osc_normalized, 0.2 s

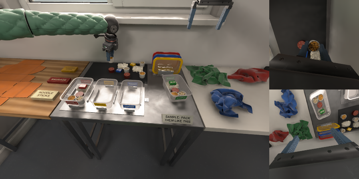R 710 -244 1138, 0 0 -100, 0 100 0, 110. L 843 229 907, 14 20 -97, 96 -28 8, 37. Head 5 42. Camera 146 6 1267, 73 6 -68, 8 -100 0

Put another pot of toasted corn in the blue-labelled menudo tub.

[0.000, 0.000, 0.000, 0.000, 0.000, 0.000, -1.00, -0.189, -0.104, 0.142, 0.000, -0.002, 0.038, 0.35, 0.000, 0.000]
